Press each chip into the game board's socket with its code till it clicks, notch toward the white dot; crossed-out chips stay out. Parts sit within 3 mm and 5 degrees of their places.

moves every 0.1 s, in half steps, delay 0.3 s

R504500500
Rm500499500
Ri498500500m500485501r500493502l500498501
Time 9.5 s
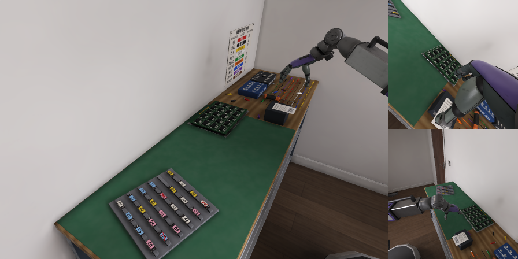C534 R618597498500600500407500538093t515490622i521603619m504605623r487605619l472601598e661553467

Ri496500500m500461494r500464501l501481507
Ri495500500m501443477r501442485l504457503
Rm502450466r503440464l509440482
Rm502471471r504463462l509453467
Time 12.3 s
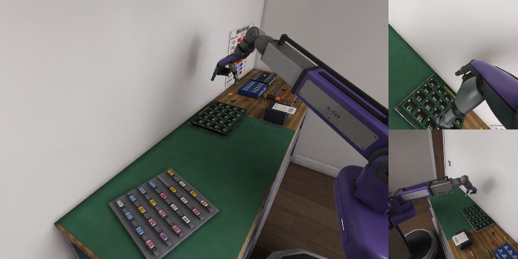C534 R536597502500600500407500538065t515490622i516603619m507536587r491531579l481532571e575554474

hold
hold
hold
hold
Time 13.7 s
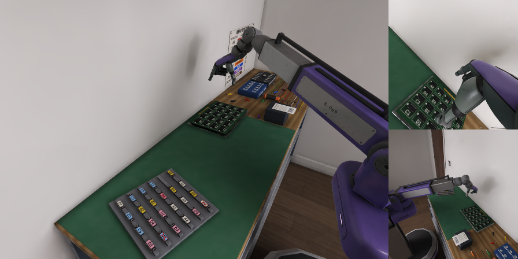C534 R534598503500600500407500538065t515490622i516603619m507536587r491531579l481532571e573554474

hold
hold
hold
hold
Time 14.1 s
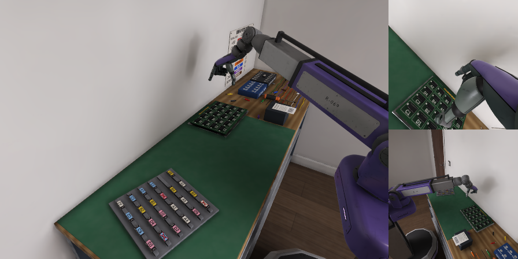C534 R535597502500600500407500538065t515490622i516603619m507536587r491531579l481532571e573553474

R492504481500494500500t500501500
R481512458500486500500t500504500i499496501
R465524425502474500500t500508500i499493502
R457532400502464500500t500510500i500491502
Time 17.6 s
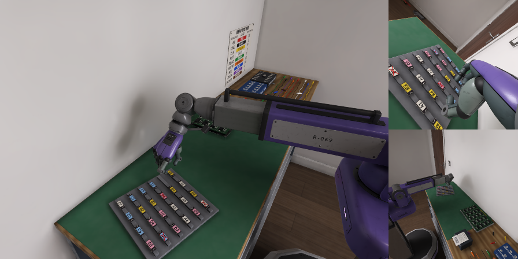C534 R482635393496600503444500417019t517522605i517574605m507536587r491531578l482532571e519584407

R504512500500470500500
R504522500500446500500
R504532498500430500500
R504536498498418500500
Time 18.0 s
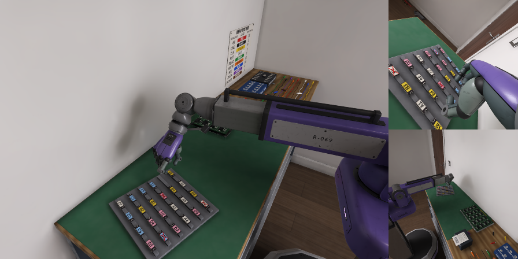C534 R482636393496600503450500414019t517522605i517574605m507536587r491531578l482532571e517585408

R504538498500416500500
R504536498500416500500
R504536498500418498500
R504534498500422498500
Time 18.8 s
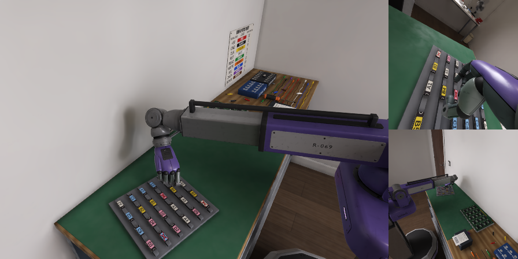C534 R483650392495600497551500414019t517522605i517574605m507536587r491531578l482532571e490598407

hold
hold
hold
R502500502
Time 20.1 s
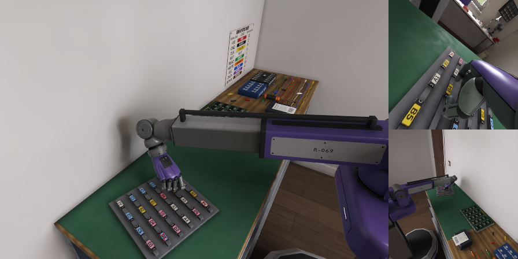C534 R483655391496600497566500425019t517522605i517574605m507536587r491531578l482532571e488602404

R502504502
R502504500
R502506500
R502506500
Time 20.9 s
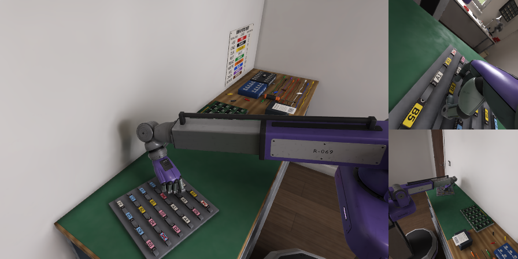C534 R483659391496600497566500425019t517522605i517574605m507536587r491531578l482532571e488605404

R502498500
hold
Ri499501501
R502498502
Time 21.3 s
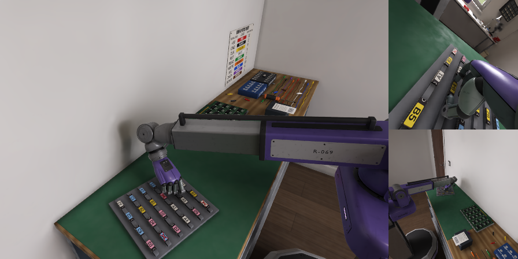C534 R483659391496600497566500425018t517522605i517574604m507536587r491531578l482532571e487605404

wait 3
R502500500t500501500i500498500
Rt501505499i501495500
hold
Ri501495500
Rt499500499i500498499
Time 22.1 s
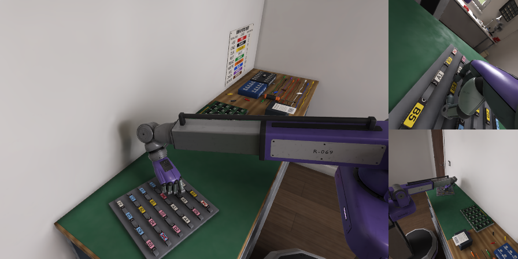C534 R483659391496600497566500425017t517523605i517573605m507536587r491531578l482532571e487605404

Rt500505498i501493497m500499497r500499497l501500498
R502498502500500500500t500504499i501494498m500498496r500499496l501499497
R502490502i500496499m500498496r500499496l501499497
R502480502t500505498i500495499m500499496r500499496l501500497
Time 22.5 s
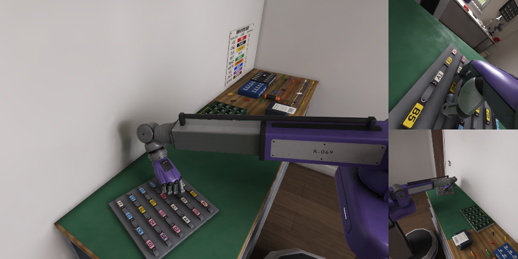C534 R483659391496600497566500425013t517524604i517570605m507536586r491531578l482532570e487605404

R505468508500508500500t500506498i501494498r500499496
R508460519500518500500t500506498i501493498m500499497l501500497
R517468544500542500500t500507498i501492497m500499497r500500497l501500497
R524480568500566500500t500508497i501491496m500499497r500500497
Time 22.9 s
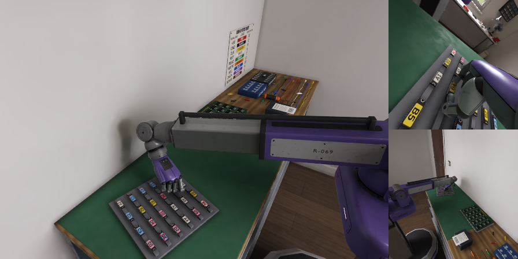C534 R483656392496600497564500423012t517525604i517569605m507534581r492530573l482531566e488602405

R529490581500580498500
R531494583500584498500t501509497i502489496m500500497r500500497l501500498
R531498583500584500500t501510496i502489495m500500497r500500496
R531498583500582500500
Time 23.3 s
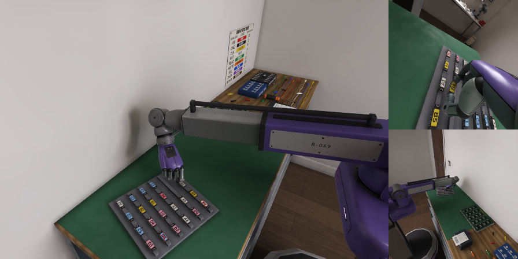C534 R487651403496600499529500404011t517525604i517569605m507533578r492529570l482531563e500599420

R529498581500582500500t500512495i502488494m500500498r500500497l501500499
R529500583500582498500
R529500583500582500500t500513495i503486493m500500497r500500497l501500498
R529500583500582500500
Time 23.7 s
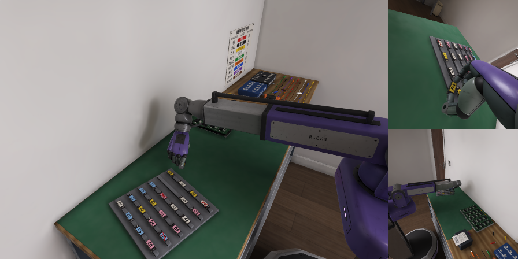C534 R493651420497600500471499404011t518525604i517569605m507533575r492529568l483531561e520598434

R529498581500582500500t500514495i503485493m500499497r499500497l501500498
R529498581500582498500
R529500581502582500500
R529500581502582500500
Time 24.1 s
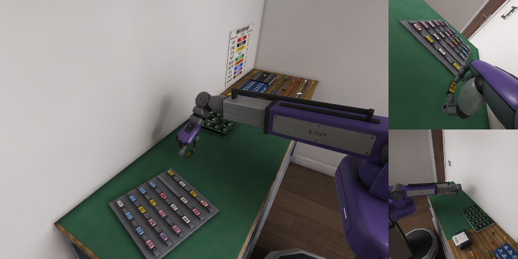C534 R499651437498600500423499436011t518525605i518569606m507533572r492529565l483531558e538598442

R529500581502582500500
R529500581500582500500
R529500581500582500500
R527498581502582500500
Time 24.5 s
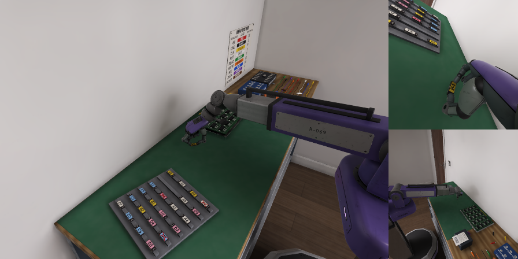C534 R505651454499600500401499490010t517525605i519569606m507532571r492529565l483531557e550598443

R527498581502582500500
R527500581502584500500
R527500581502584498500
R527500581502582498500
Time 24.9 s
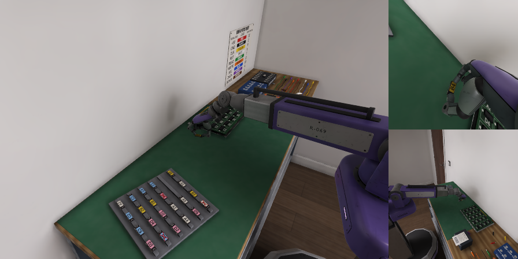C534 R511651471498600499411499546010t517525605i519569606m507532571r492529565l483531557e555598444

R527498583502582500500
R527498581502582500500
R527498581504584498500
R527500581504584498500
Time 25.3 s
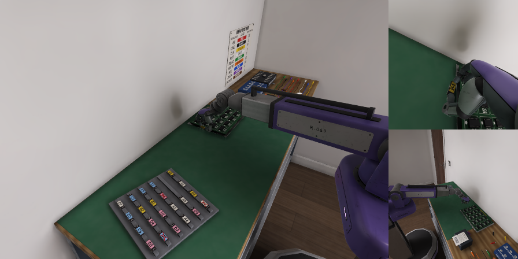C534 R517652487497600499452500588010t517525605i519569606m507532571r492529565l483531557e552598447

R527500581502582498500
R527500581502582498500
R527502578502578498500
R521504566502568498500
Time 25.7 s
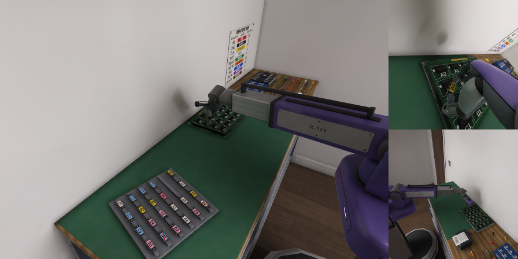C534 R522652504497600501508500600010t517525605i519569606m507532571r492529565l483531557e543599457

R515510545502546498500
R506514521502522498500
R503512506502508498500
R502508500500502498500
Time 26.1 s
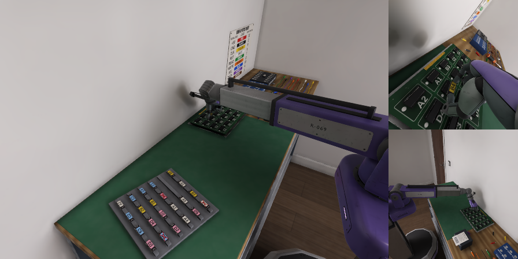C534 R527653518497600503552499585010t517525605i519569606m507532571r492529565l483531557e534600472

hold
Rt502514494m500500499r500500498l501500500
hold
hold
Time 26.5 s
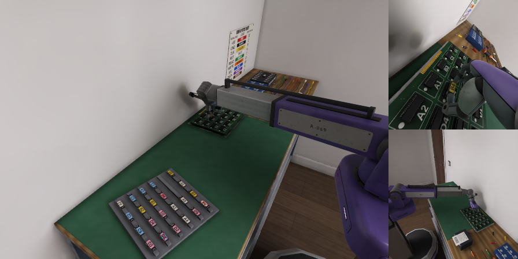C534 R527655518498600503555499583010t517525605i519569606m507532571r492529565l483531557e533602473

hold
hold
R500498498
hold
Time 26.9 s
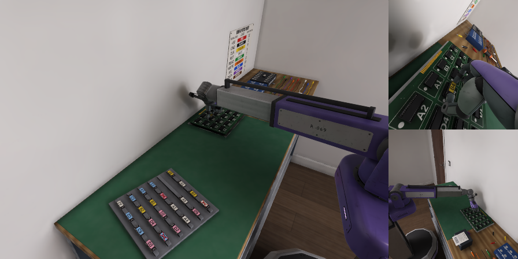C534 R527655518499600503555498583010t519525605i519569606m507532570r492529564l483531557e533602473

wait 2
R502500498507498511500
R504500498510496521500
R506502495508498517500
R504502500505500508500
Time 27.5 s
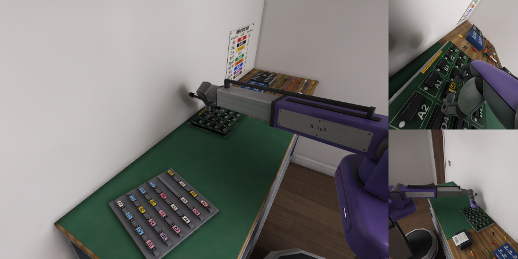C534 R527655518498600503555498583010t519525605i519569606m507532570r492529564l483531557e533603472

R500504500
R500504500
R502508500
R502510500
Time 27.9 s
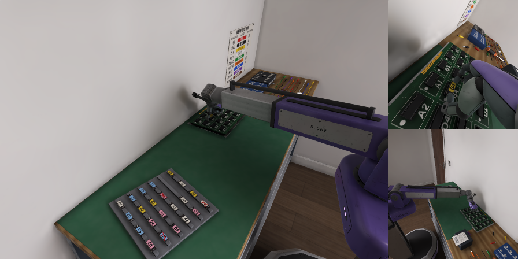C534 R527656518488599508554499584010t519525605i519569606m507532570r492529564l483531557e537604470

R502514500
R502518498
R502518500
R500518500
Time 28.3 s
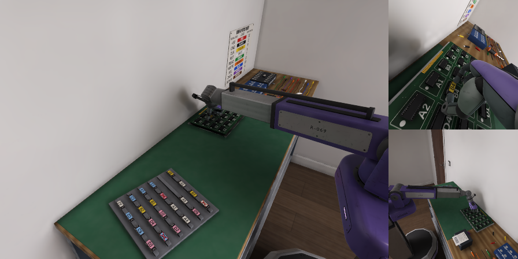C534 R527657518489599509554499584010t519525605i519569605m507532570r492529564l483531557e537605470

hold
hold
R500508500
R500502500t499511497i501489496
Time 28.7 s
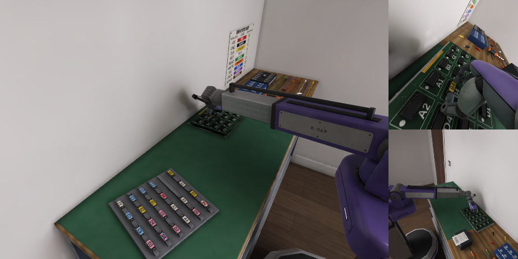C534 R527658518489599510554498584011t519525604i519569605m507532570r492529564l483531557e537606470

R500496500t500504499i500496499r500500499l501500500
R500488498t500499500i500501500r500501500l500501500
R495472491498496500500r499500500l500500501
R487460473498492500500t500498499i500501499r499500500l500500501
R467470439500484498500t499496500i499504500m500501508r500500503l500501504
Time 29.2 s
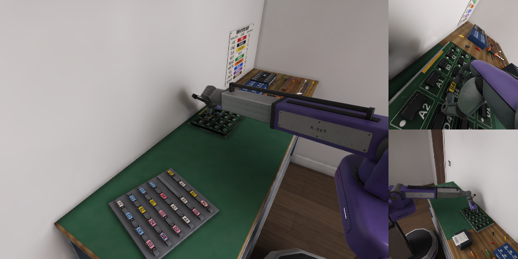C534 R527657518489599509554499584011t519525605i519569605m507532570r492529564l483531557e537605470

R447486405500476496500m500502509r500499506l500501506
R435494385498472496500t498498501i498503501m500502509r500501509l500501509
R433498383498470496500m499503509l500500506
R432498381498470496500i499501500m499502507r500501505
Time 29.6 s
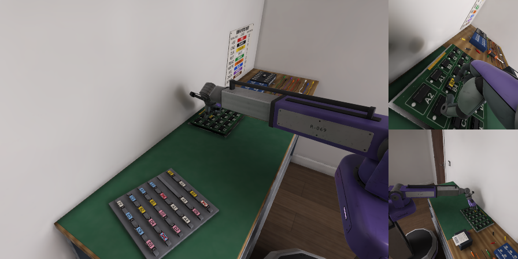C534 R520652507489599507545499589016t518522604i518572605m507533576r492529567l482531560e534600459

R433498383498470496500m500502505r499501503l500501502
R433498383498470496500r499501504l500501505
R433500383498470496500m500501502
R431500383498468496500l500500502
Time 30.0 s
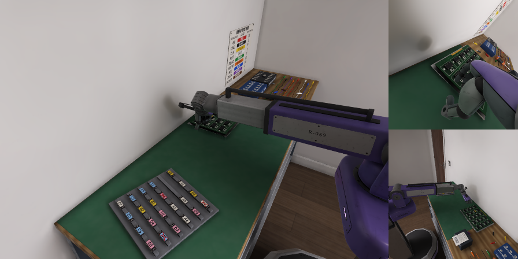C534 R506651483491600504525498597019t517521605i517574605m506536585r492530575l482532566e527599439

R431498383498468496500l501500501
R433498383498470496500
R433498383498470496500
R432500381498470496500
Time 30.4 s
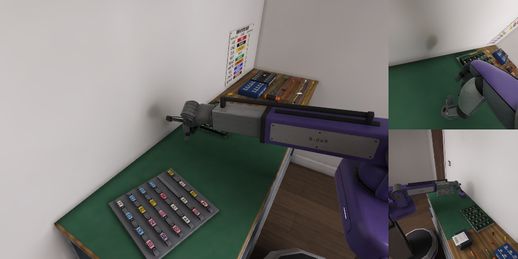C534 R491651459494600502504499600019t517521605i517574605m506536587r491531578l482532570e519599419

R433498383498470496500
R433498383500470498500
R431498383500468498500
R433498385500468496500
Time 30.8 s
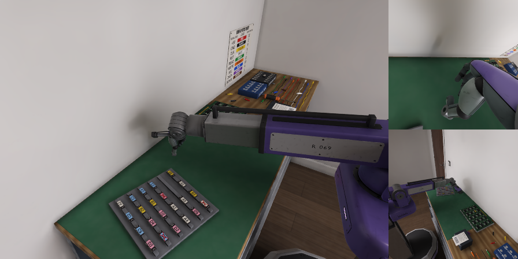C534 R477652435498600500483500599019t517521605i517574605m506536587r491531579l482532570e511599400

R433498383500470496500
R433498383500470496500
R433498383500470498500
R433498383500470498500
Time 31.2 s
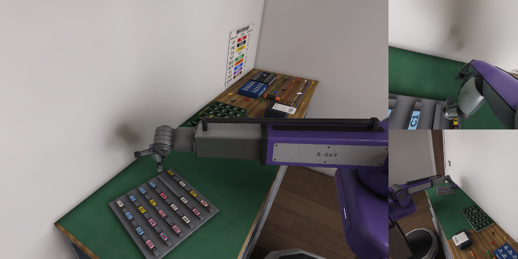C534 R463652411501600501462500592019t517521605i517574605m506536587r491531579l482532570e501598382

R433498385502470498500
R438506396502472498500
R448514411500476498500
R470522445500484498500
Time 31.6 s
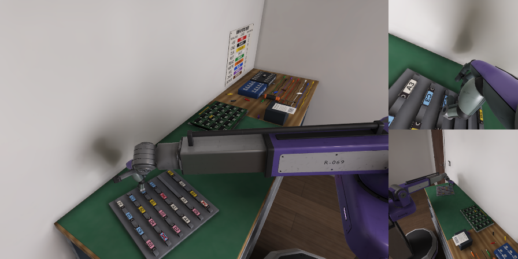C534 R448652387503600502443500582019t517521605i517574605m506536587r491531579l482532570e491599364

R490520479
R500514498
hold
hold
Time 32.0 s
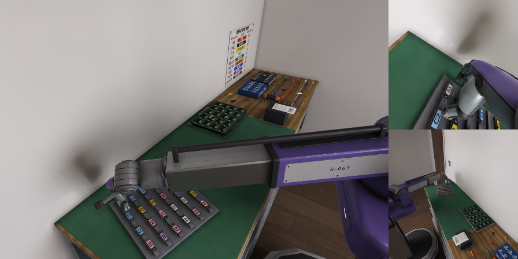C534 R441656374505600504434500575019t517521605i517574605m506536587r491531579l482532570e485602355

hold
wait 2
R504496504
hold
R502496504
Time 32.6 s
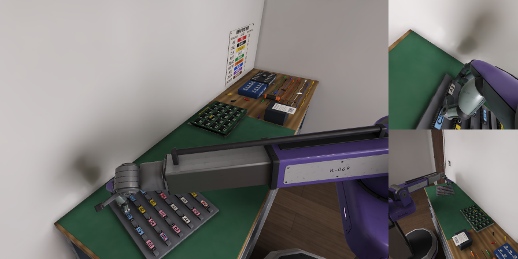C534 R440657374504600503434500575019t517521605i517574605m506536587r491531579l482532570e485603355

hold
hold
hold
R504504500
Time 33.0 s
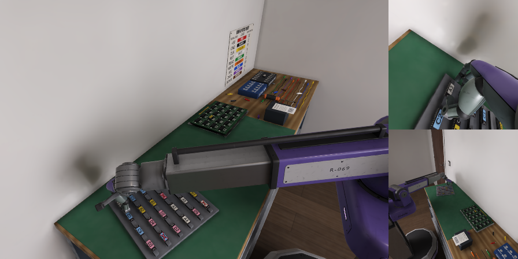C534 R441656375504600503434500575019t517521605i517574605m506536587r491531579l482532570e485603356

R504512500
R502514500
R502510500t500502499i500498500
Rt501505499i501495500
hold
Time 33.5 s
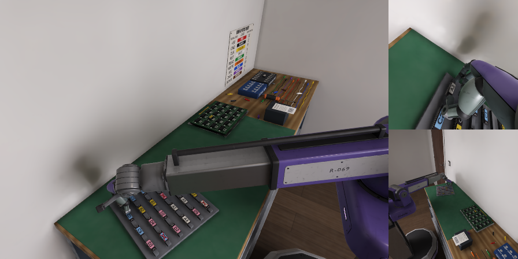C534 R441659375504600503434500575019t517521605i517574605m506536587r491531579l482532570e485604355

Rt500504500i500495500
Rt500501500i500498500
Rt500506498i501493497m500499497r500499497l501500498
R502498502m500498496r501499496l501499496
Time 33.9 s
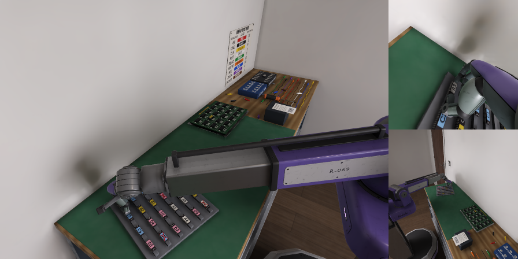C534 R441659375504600503434500575014t517524604i517571605m506536587r491531579l482532570e485605355

R502490502t500505498i501495498m500498496r501499496
R502480504i501495499m500498496r500499496l501500497
R507466509500502502500t501506498i501494498m500499496r500499496l501500497
R517458522498506502500t501507498i501493498m500499496r500499496
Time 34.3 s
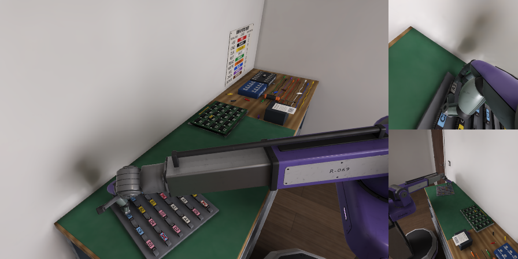C534 R441659375504600503434500575012t517525604i518569605m506535583r492530575l483531567e485605355

R542466556498512500500i501492497m500500497l501500498
R568480587500518500500t500508497i501491496m500500497r500500497
R584492607500522502500
R587496611500524502500t500510497i502489496m500499498r500500497l500500499
